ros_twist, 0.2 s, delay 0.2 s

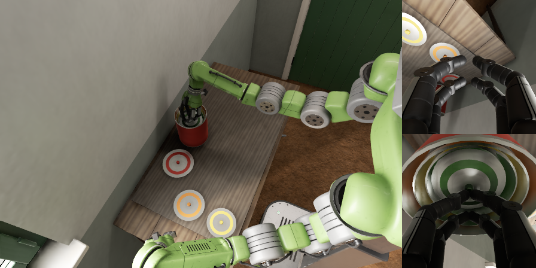R 713 -106 169, 12 35 -93, -95 32 0, 0, tips 18 -6 146, 18 10 147, -18 5 145, -18 -5 145. L 521 420 245, 25 -28 -93, 75 67 0, 8, tips 18 12 146, 18 -12 147, -18 -11 146, -18 11 146. Base. Camera 281 491 1167, 29 -46 -84, -90 -44 -6

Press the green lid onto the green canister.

right_twist: {linear: {x: -0.006, y: 0.001, z: 0.000}, angular: {x: 0.00, y: 0.00, z: 0.00}}
right_gripper: {position: 0.000}
right_thumb: {thumb_x: 0.000, thumb_y: 0.005, thumb_z: -0.005}
right_index: {index_x: 0.000, index_y: -0.010, index_z: -0.005}
right_middle: {middle_x: 0.000, middle_y: -0.005, middle_z: -0.005}
right_ring: {ring_x: 0.000, ring_y: 0.005, ring_z: -0.005}
left_twist: {linear: {x: 0.000, y: 0.000, z: 0.000}, angular: {x: 0.00, y: 0.00, z: 0.00}}
left_gripper: {position: 0.008}
left_thumb: {thumb_x: 0.000, thumb_y: 0.000, thumb_z: 0.000}
left_index: {index_x: 0.000, index_y: 0.000, index_z: 0.000}
left_middle: {middle_x: 0.000, middle_y: 0.000, middle_z: 0.000}
left_ring: {ring_x: 0.000, ring_y: 0.000, ring_z: 0.000}
cmd_vel: {linear: {x: 0.000, y: 0.000}, angular: {z: 0.00}}
